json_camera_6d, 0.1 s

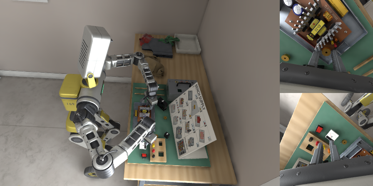R 30 289 1099, -5 64 76, -74 -54 40, 19. L 71 97 1384, -6 64 77, -47 -69 55, 32. Base. Camera 1988, 5 -64 -76
{"right": {"position": [0.030, 0.289, 1.099], "rotation": [-0.673, 0.544, -0.501, -0.738, -0.541, 0.404], "gripper": 0.019}, "left": {"position": [0.071, 0.097, 1.384], "rotation": [-0.880, 0.331, -0.341, -0.472, -0.692, 0.546], "gripper": 0.032}, "base": [0.000, 0.000, 0.000]}

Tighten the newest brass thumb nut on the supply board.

{"right": {"position": [0.030, 0.288, 1.099], "rotation": [-0.673, 0.544, -0.501, -0.738, -0.541, 0.404], "gripper": 0.019}, "left": {"position": [0.071, 0.097, 1.384], "rotation": [-0.601, 0.590, -0.539, -0.797, -0.490, 0.353], "gripper": 0.037}, "base": [0.000, 0.000, 0.000]}
